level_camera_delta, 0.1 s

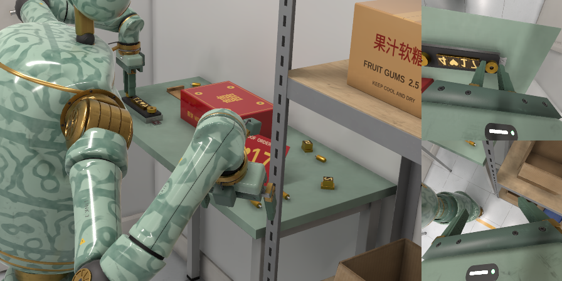R 59 601 1078, 18 84 51, 94 0 -33, 110. L -234 733 2028, -1 100 0, -44 0 90, 27. Base. Camera 1581, 1 40 91, 100 -2 0

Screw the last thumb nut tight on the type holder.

R500500500 L500500500499504500473 B500500500
